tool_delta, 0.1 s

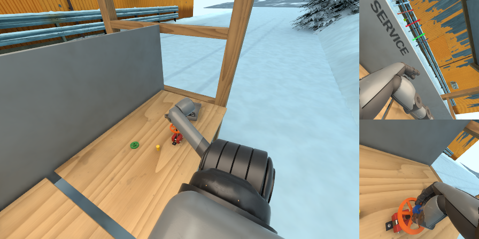R -16 564 619, -1 100 -1, -23 0 97, 20, tips 17 28 123, 25 65 124, 6 65 124, -13 41 57. L -577 78 -137, 18 -10 98, 93 -30 -20, 96, tips 17 13 122, 29 -106 123, 6 -107 125, -18 -107 121. Base. Head -62 41. Camera 706, 0 65 76, 100 0 0

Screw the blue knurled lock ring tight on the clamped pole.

R499503501500499556485t502519495i499492497m500492497r500502499 L500499501t500500500 B500500500
